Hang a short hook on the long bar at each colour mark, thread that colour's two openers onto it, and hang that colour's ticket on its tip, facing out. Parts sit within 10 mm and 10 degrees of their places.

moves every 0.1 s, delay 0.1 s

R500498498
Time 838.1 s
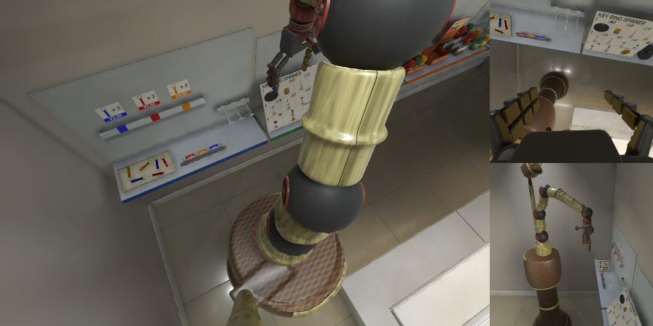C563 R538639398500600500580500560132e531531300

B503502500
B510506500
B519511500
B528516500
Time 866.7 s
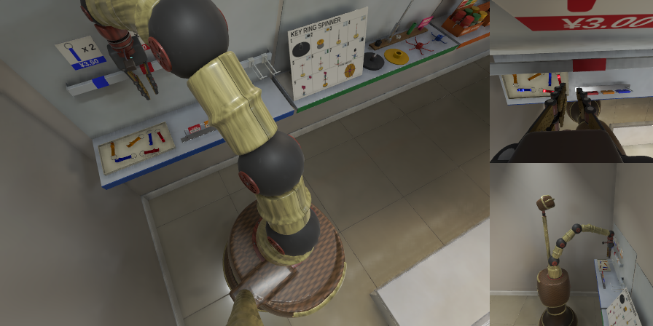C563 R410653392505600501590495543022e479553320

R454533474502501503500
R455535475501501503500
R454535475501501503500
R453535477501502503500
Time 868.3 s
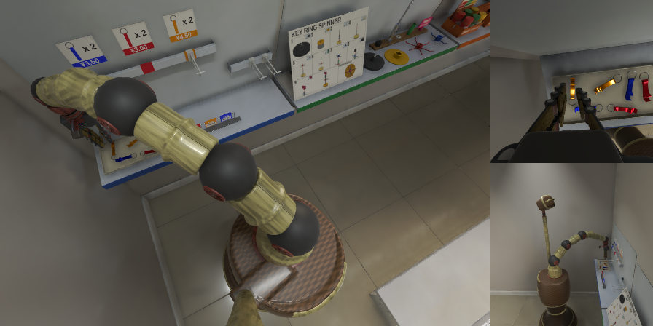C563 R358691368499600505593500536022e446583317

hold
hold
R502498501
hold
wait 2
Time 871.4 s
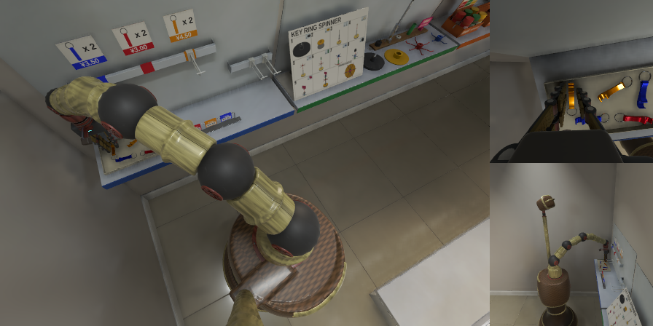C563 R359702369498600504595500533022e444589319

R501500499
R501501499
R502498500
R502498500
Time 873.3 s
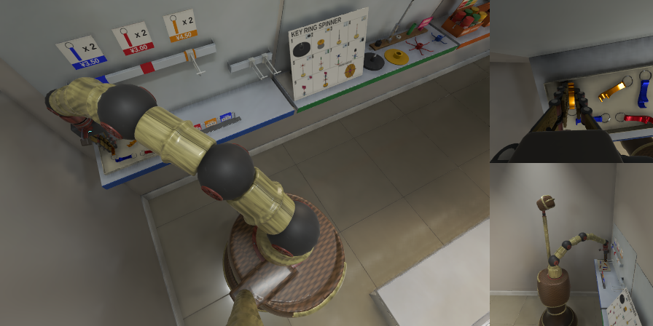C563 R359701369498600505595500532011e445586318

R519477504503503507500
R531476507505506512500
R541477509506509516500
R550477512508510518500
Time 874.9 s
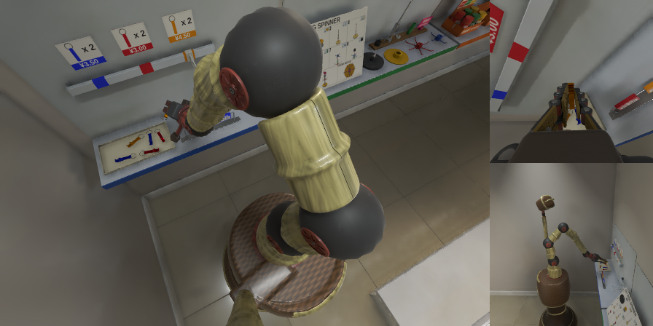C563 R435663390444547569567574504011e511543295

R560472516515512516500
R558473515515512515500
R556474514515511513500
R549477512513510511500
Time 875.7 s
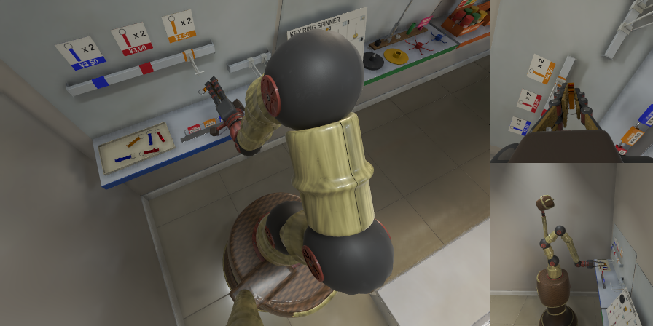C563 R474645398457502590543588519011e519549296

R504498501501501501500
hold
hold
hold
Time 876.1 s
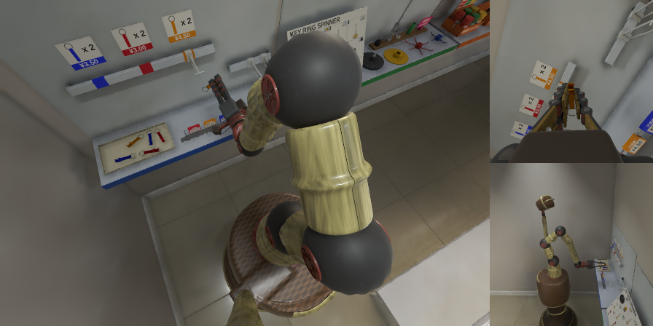C563 R475645399458500591542589520011e519549297

hold
R500498499
hold
R500499499
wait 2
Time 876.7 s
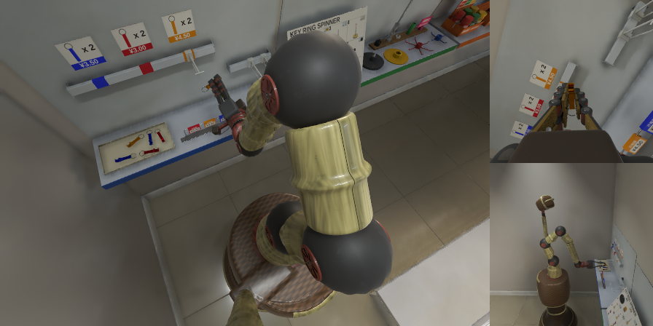C563 R475645399458500591542588520011e519549297

hold
R501496501497500506500
R501494504494500512500
R499491510492499516500
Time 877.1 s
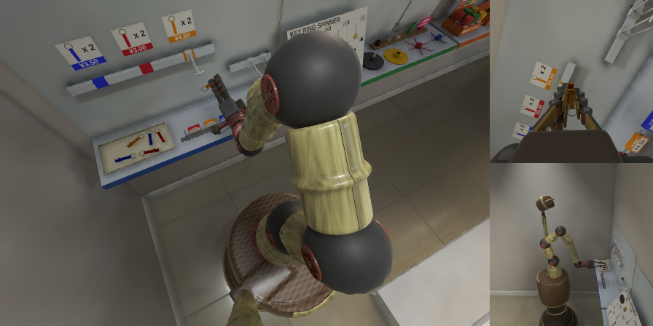C563 R475644400458500591535592516011e519549296

R497490515493499516500
R494491519495500510500
R493495519498500504500
R492498518499500502500
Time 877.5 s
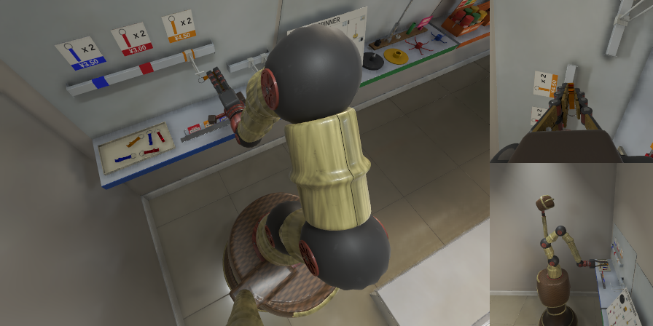C563 R472641407457500590521597510011e519548299

R493501517498500504500
R495505515495500511500
R496510512491501520500
R496514509487501528500
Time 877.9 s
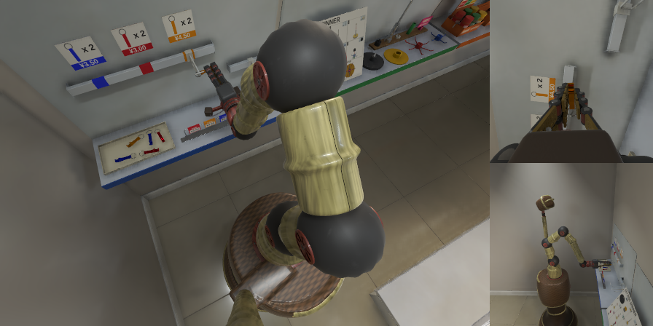C563 R470644413457500590506600502011e516551305

R494515508484501533500
R492515506482501536500
R491514504481502538500
R489513502481502538500
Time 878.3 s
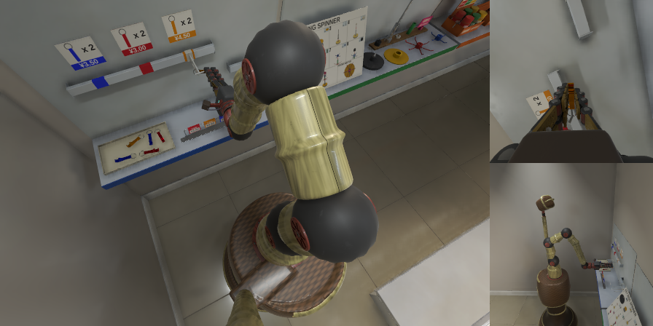C563 R467651416459502591458588479011e512555311

R487512500481501538500
R486511499481501538500
R486509499481501537500
R487508498483500533500
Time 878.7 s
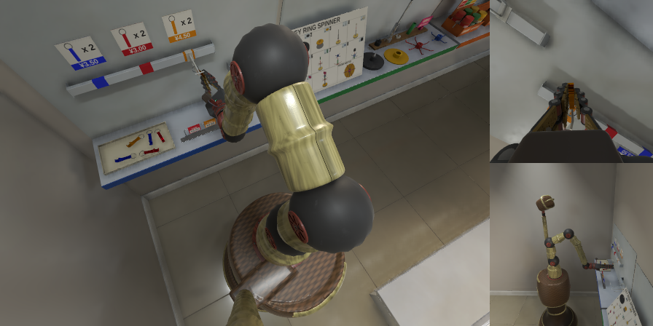C563 R461656416459504591420547462011e508558314

R489507498486500527500
R493506498491500518500
R496504498495500511500
R499501498497500505500
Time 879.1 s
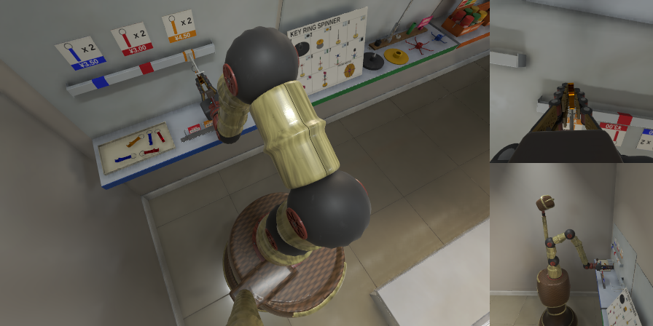C563 R457659416458505590411516457011e506560315

R500500499499500502500
hold
hold
R501499499500500500511
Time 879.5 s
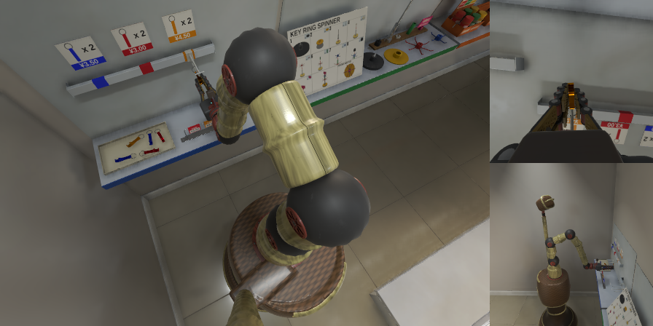C563 R457659416458505590411514457011e506560315

R502499499
hold
hold
hold
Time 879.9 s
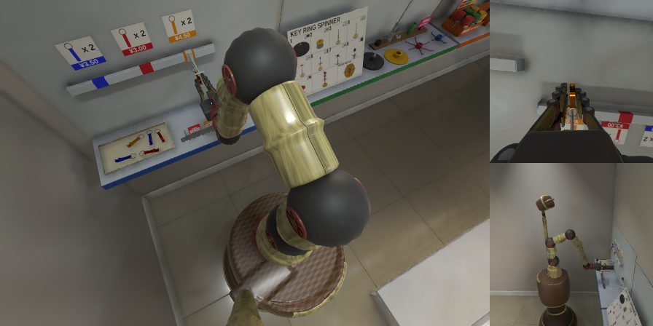C563 R457659416458505590411514457023e506560315

hold
R501498498
R504498492
R507499485
R505500479499499497500
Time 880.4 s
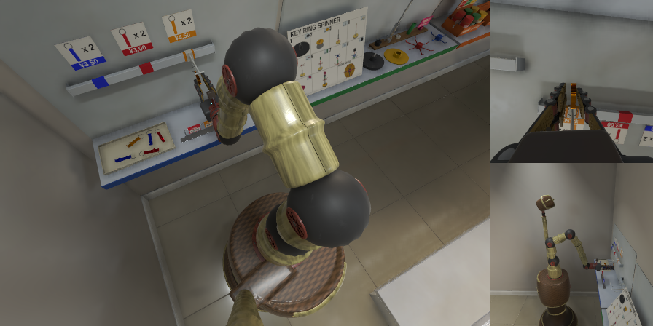C563 R458659414458505590411514457022e507559314

R498502477497497493500
R481508477494493485500
R465514479491488477500
R452518479489484470500
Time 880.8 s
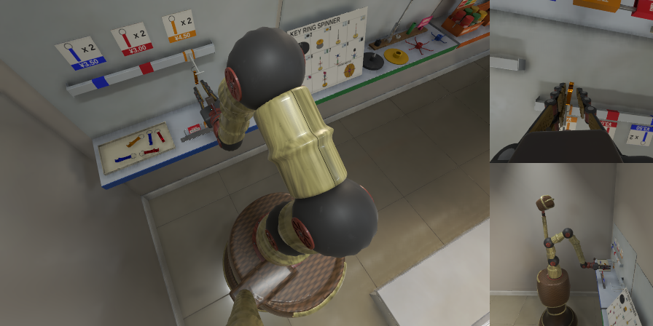C563 R454662405454517587416524451023e507554308

R446520479488481467500
R444521478488478466500
R444521479489476467500
R445520479489475467500
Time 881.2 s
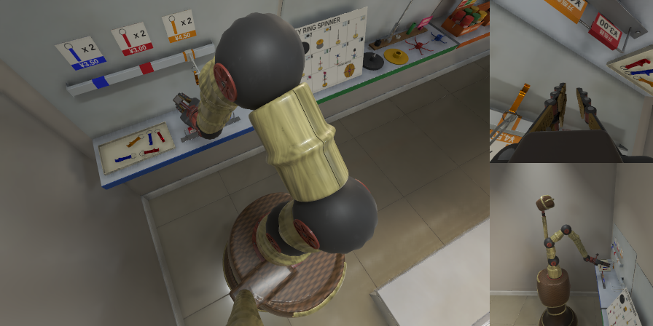C563 R432671397449552568450546427023e502547304

R446520478489474468500
R446519478489472469500
R447519477490471470500
R446518476490470471500
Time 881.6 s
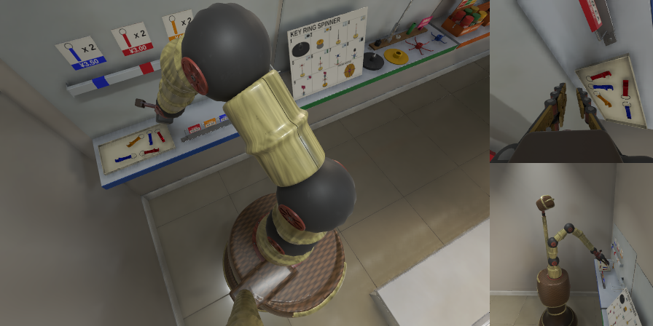C563 R410680389459582540502545411023e489549310

R447518474489469472500
R452516477489470473500
R457514480490472476500
R465511484492477480500
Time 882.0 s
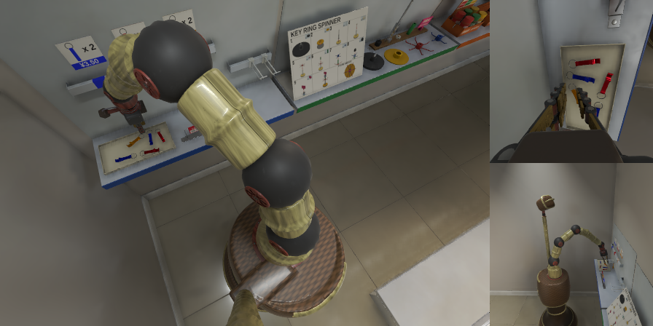C563 R389688379485598515553521418022e467563317

R473508487493482485500
R483504491495487490500
R491502494497492494500
R497500497
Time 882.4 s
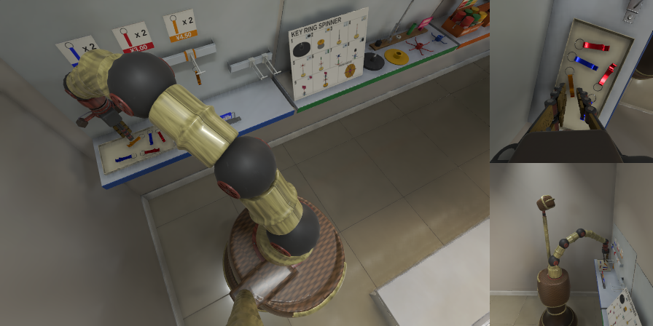C563 R379691375503600505574501432022e456574319

hold
R501498500500500501500
hold
hold
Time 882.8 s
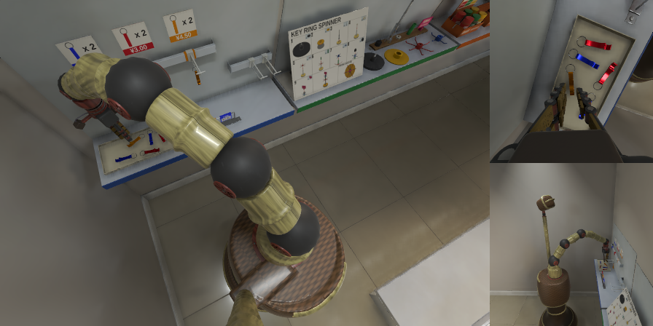C563 R378691374504600504575500434023e455575319

R501498500500500500500
R501499500
R502503500
R502509500
R502515501500499500500
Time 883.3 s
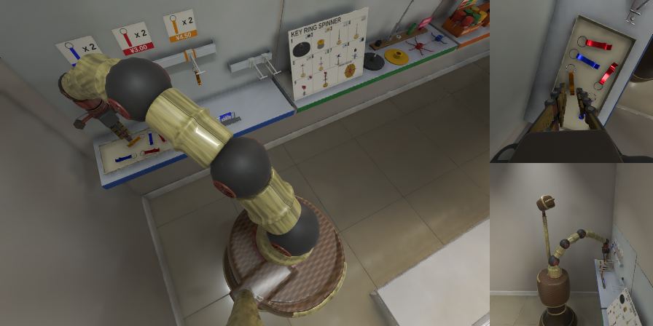C563 R378693374504600504575500434022e455576320

R502518501
R502515500
R502510500500500501500
R502506500
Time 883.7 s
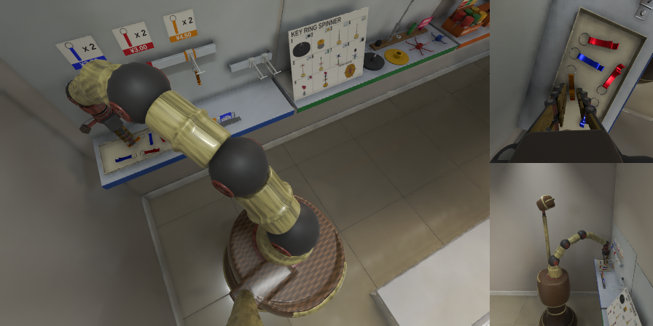C563 R378700375504600504575500434022e453579321

R503505500500500501478
R502503500
R501501500
hold
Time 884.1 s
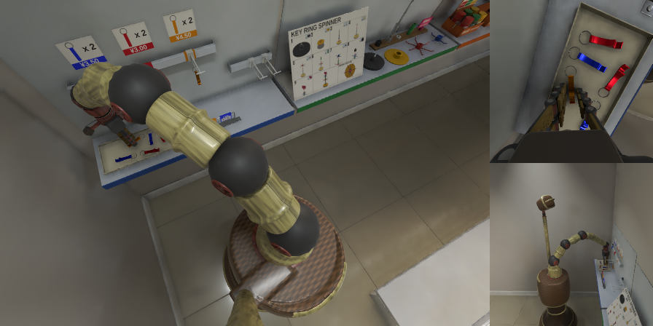C563 R379702375503600504575500434023e453580321

hold
hold
hold
hold
hold
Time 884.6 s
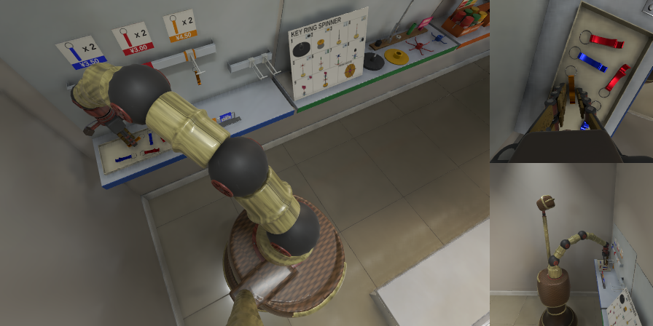C563 R378702375503600504575500434018e453580321

hold
hold
hold
hold
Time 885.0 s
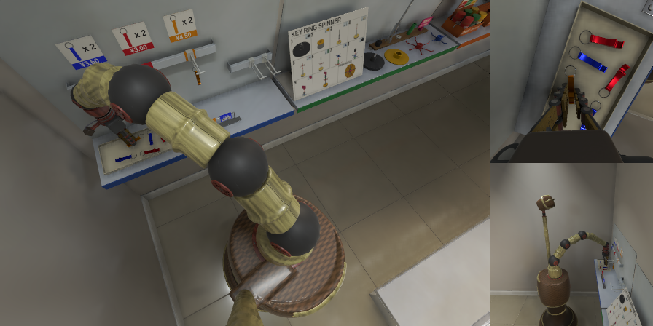C563 R378702375503600504575500434011e453580321

R502498499
hold
hold
R502498500
